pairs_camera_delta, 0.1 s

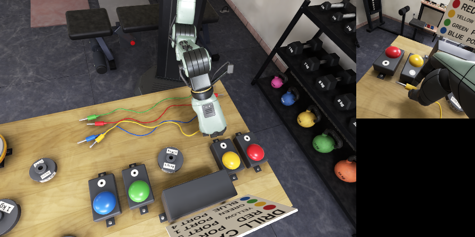R 129 34 708, 14 35 93, 23 90 -38, 1, tips 20 41 149, 22 69 150, 8 53 78, -13 50 69. Base. Camera 679, 12 -51 -85

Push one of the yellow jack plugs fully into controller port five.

position x=-23 y=+10 z=-10 rotation rx=+0.7 ry=+5.0 rz=+7.9 grip=-1 thumb thumb_x=+1 thumb_y=+6 thumb_z=-2 index index_x=+0 index_y=-6 index_z=-2 middle middle_x=+0 middle_y=+0 middle_z=+0 ring ring_x=+0 ring_y=+0 ring_z=+0 | base forward=+0 left=+0 turn_left=+0.0
